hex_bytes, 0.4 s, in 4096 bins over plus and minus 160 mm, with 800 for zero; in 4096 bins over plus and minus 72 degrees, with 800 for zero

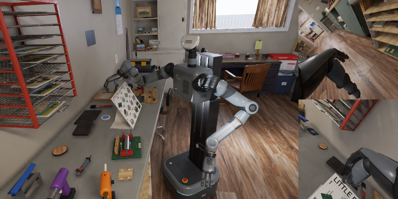R -303 495 1300, -17 98 -2, -98 -17 -12, 34, tips 17 21 123, 26 72 124, 6 72 124, -15 73 121. L 317 935 867, 0 100 1, 34 0 94, 96, tips 17 13 122, 29 -106 123, 6 -107 125, -18 -107 121. Base. Camera 1568, -2 41 91, 100 4 0

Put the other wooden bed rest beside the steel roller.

2647A171D7C980680FA5E800800800800800800800800800800800800800800800800800800000800800800800800800800800800800800800800800800
